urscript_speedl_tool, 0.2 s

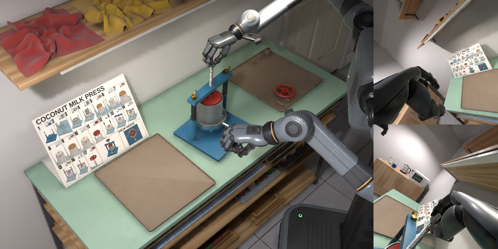R 95 1091 1444, -40 88 -24, -77 -47 -43, 12, tips 15 31 123, 25 62 125, 6 58 123, -13 40 62. L 133 1004 911, -33 94 7, 92 34 -20, 24, tips 17 -18 124, 26 -74 125, 6 -44 75, -13 -40 66. Base. Camera 2236, 0 70 71, 100 0 0

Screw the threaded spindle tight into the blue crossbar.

speedl(in_tool([0.003, 0.005, -0.002, -0.06, -0.68, 1.28]), a=5) # right
rq_move(255) # right
set_thumb([0.001, -0.023, 0.016]) # right
set_index([0.000, 0.019, 0.016]) # right
set_middle([0.000, 0.015, 0.013]) # right
set_ring([0.000, 0.000, -0.007]) # right
speedl(in_tool([0.000, 0.000, 0.000, 0.00, 0.00, 0.00]), a=5) # left
rq_move(190) # left
set_thumb([0.000, 0.000, 0.000]) # left
set_index([0.000, 0.000, 0.000]) # left
set_middle([0.000, 0.000, 0.000]) # left
set_ring([0.000, 0.000, 0.000]) # left
set_base([0.000, 0.000, 0.00])
